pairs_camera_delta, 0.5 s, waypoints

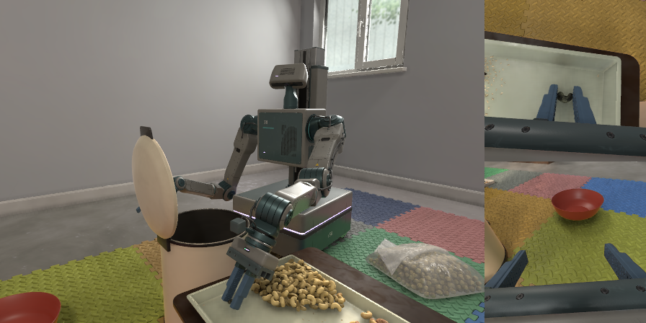R -406 221 1271, -39 53 -75, -91 -10 41, 110. L -22 294 620, -45 87 -19, -61 -14 78, 21. Camera 725, 0 -98 -18

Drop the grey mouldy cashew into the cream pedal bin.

L: position x=-44 y=-109 z=+130 rotation rx=+1.3 ry=+16.9 rz=-0.5 grip=-4
